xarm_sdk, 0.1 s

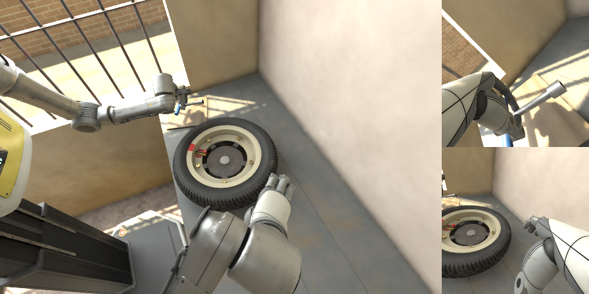R 567 -288 256, -17 30 -94, 87 50 0, 104, tips 6 -39 115, 25 143 112, 7 143 112, -11 144 108. L 553 355 83, 0 0 -100, -41 -91 0, 0, tips 18 -40 122, 21 -61 124, 7 -48 68, -11 -46 60. Base. Camera 481 -449 768, 15 58 -80, 91 -40 -12
right.set_servo_cartesian([567.4, -288.0, 255.8, 180.0, -20.0, 119.9])
right.set_gripper_position(850)
right.move_thumb(5.7, -39.2, 114.6)
right.move_index(25.1, 142.7, 112.0)
right.move_middle(6.7, 142.6, 112.3)
right.move_ring(-11.5, 143.6, 108.5)
left.set_servo_cartesian([552.9, 355.0, 82.6, -179.9, 0.2, -24.3])
left.set_gripper_position(0)
left.move_thumb(18.0, -40.2, 122.0)
left.move_index(21.5, -61.1, 123.7)
left.move_middle(6.9, -48.1, 67.8)
left.move_ring(-10.7, -46.1, 60.4)
base.move(0.0, 0.0, 0.0)

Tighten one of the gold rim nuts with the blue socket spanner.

right.set_servo_cartesian([567.3, -288.2, 255.8, 179.9, -20.0, 119.9])
right.move_thumb(5.7, -39.0, 114.1)
right.move_index(25.0, 142.8, 111.9)
right.move_middle(6.6, 142.4, 112.3)
right.move_ring(-11.4, 143.7, 108.3)
left.set_servo_cartesian([552.8, 343.3, 104.9, -179.9, 3.0, -29.8])
left.set_gripper_position(3)
left.move_thumb(23.0, -56.2, 115.0)
left.move_index(21.9, -45.8, 114.8)
left.move_middle(6.9, -47.6, 68.1)
left.move_ring(-10.7, -46.8, 59.6)
